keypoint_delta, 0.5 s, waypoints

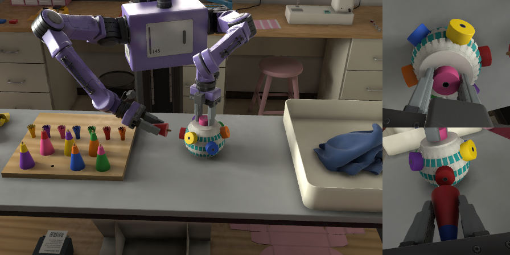R -116 866 1379, 89 40 -20, -22 0 -97, 39. L 50 808 1338, 0 100 0, -82 0 58, 40. Base. Camera 940, 0 53 85, 100 0 0

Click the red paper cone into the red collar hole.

R532501488497505499500505507 L501505499506500495493500505 B500500500
